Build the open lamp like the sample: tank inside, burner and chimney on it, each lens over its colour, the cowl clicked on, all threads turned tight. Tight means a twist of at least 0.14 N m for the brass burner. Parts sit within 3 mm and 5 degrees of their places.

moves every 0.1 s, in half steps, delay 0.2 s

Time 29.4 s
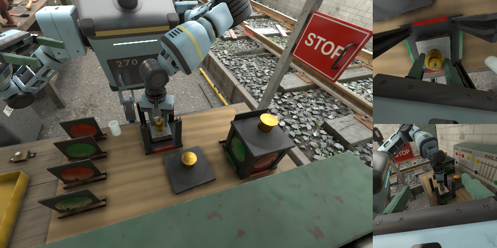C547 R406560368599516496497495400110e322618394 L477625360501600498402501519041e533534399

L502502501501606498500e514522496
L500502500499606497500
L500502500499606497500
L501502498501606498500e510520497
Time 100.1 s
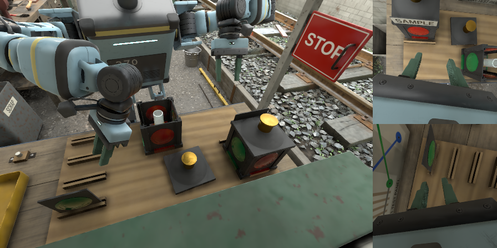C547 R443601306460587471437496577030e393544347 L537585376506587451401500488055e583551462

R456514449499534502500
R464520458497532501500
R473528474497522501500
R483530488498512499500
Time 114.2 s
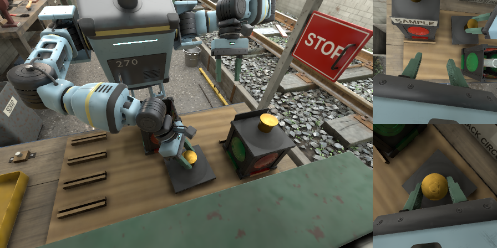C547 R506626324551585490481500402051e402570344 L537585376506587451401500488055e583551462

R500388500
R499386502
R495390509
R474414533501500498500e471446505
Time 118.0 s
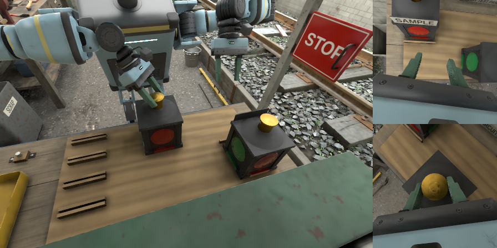C547 R477595360552584485473499404051e375546346 L537585377506587450401500488055e583551462

hold
hold
R498526499
R498512499
R498502499e508490503
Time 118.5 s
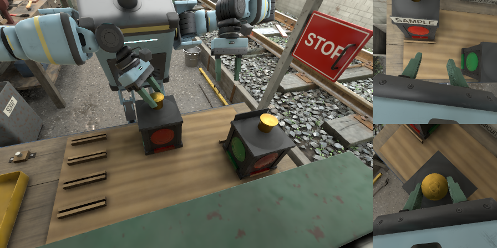C547 R477595360553583484473499404051e375546346 L537585377506587451401500488055e583551462

R500494500e505486504
R500492500
hold
hold
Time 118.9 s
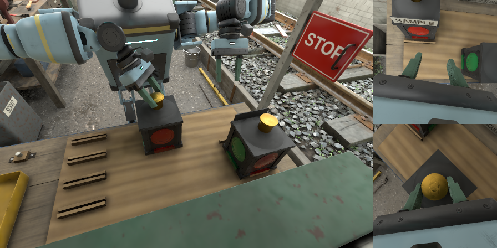C547 R477595360550585485473499404051e376545346 L537585376506587451401500488055e583551462

R500494500
R500498500500500500529
R500500500
hold
hold
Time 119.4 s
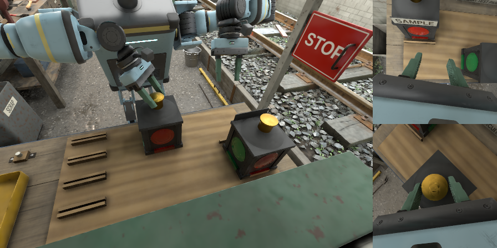C547 R477594360550585485473499404064e376544346 L537584376506587451401500488055e583551462

R498500499500500500506
R490488503
R481472506500500500510
R468454508
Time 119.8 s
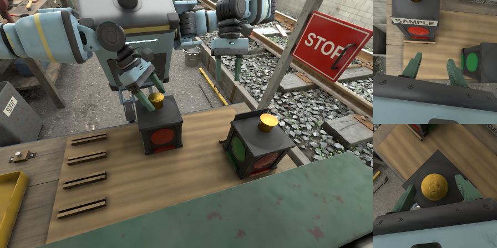C547 R477595360550585485473499404086e376545346 L537585376506587451401500488055e583551462

R452446509500500500507
R434452507
R416464503500500500503e413494525
R405476499e402504532
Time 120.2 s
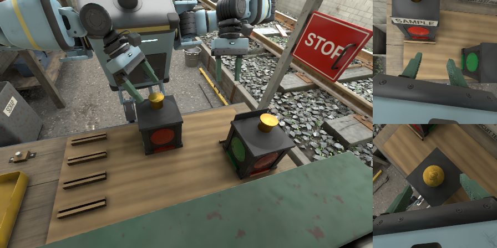C547 R471586362550585485473499404103e369541348 L537585376506587451401500488055e583551462

R403482498502500501503e401516535
R411486499e409522536
R422486498
R437488497499500502500
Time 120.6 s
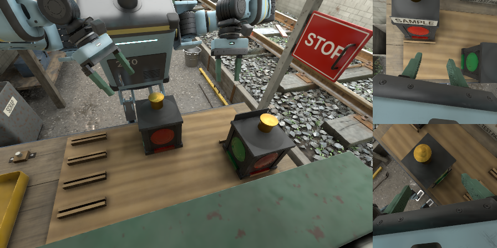C547 R449579362551585486473500404109e348542355 L537585376506587451401500488055e583551462

R456492498
R477496498
R494500500
hold
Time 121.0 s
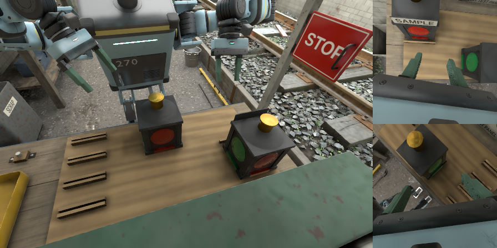C547 R437577362550585485473499404109e335546362 L537585376506587451401500488055e583551462

hold
hold
hold
hold
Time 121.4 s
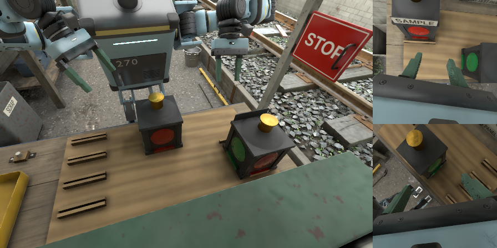C547 R437577362550585485473499404109e334547362 L537585376506587451401500488055e583551462

hold
hold
hold
hold
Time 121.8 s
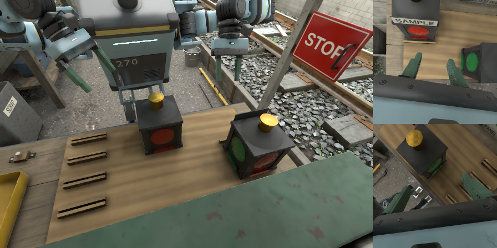C547 R437577362550585485473499404109e334547362 L537585376506587451401500488055e583551462

hold
hold
hold
hold
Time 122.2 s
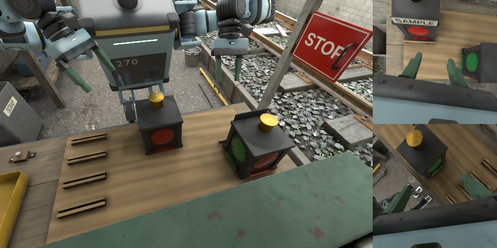C547 R437577362550585485473500404109e334547362 L537585376506587451401500488055e583551462

done
